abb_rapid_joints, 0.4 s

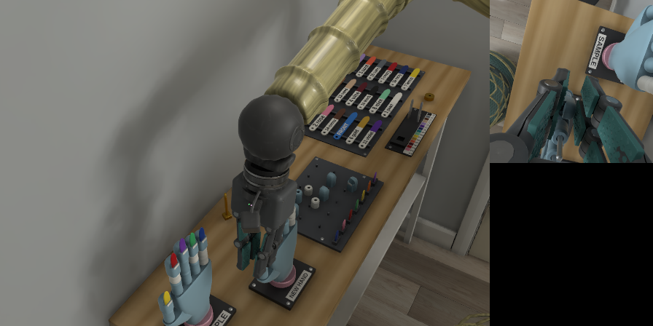R joints 115 -14 84 90 -65 -67 -3, 458 454 151, -5 18 -98, 98 22 -1, 17. Torso joints 499. Camera 106 794 791, 55 -50 -67, -69 -72 -3
MoveAbsJ [114.7,-14.3,83.5,90.1,-64.8,-67.5,-2.6], vmax, fine, tool0;
g_MoveTo 16.9;
Set_torso [499.0];

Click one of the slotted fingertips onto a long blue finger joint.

MoveAbsJ [114.9,-15.2,83.2,89.3,-64.6,-68.0,-2.7], vmax, fine, tool0;
g_MoveTo 0.0;
